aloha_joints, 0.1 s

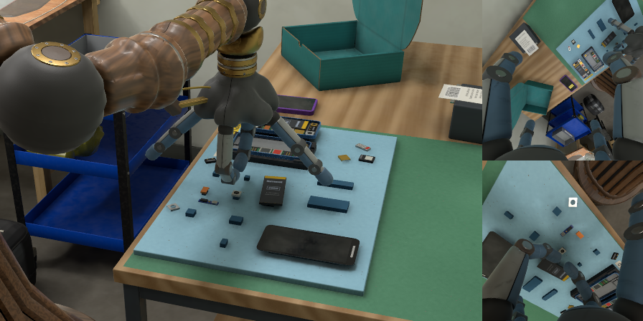R joints 33 75 -96 114 74 -90 -5, 570 -38 54, 0 0 -100, 6 100 0, 13, tips 0 -17 163, 146 0 158, 0 16 163, -146 0 157. L joints -38 110 79 82 -108 -103 42, 738 283 450, 0 0 -100, 0 -100 0, 195, tips 0 110 179, 110 0 179, 0 -110 179, -110 0 179. Torso joints 338. Camera 794 -1040 629, -19 86 -47, 98 22 1
[-0.663, 1.918, 1.371, 1.422, -1.893, -1.806, 0.738, 1.00, 0.000, 0.110, 0.179, 0.110, 0.000, 0.179, 0.000, -0.110, 0.179, -0.110, 0.000, 0.179, 0.571, 1.317, -1.679, 1.985, 1.290, -1.576, -0.080, 0.07, 0.000, -0.017, 0.163, 0.146, 0.000, 0.158, 0.000, 0.016, 0.163, -0.146, 0.000, 0.157, 0.338]

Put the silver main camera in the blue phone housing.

[-0.663, 1.918, 1.371, 1.422, -1.893, -1.806, 0.738, 1.00, 0.000, 0.110, 0.179, 0.110, 0.000, 0.179, 0.000, -0.110, 0.179, -0.110, 0.000, 0.179, 0.572, 1.313, -1.684, 1.983, 1.284, -1.573, -0.082, 0.07, 0.000, -0.016, 0.163, 0.147, 0.000, 0.157, 0.000, 0.017, 0.163, -0.146, 0.000, 0.157, 0.338]
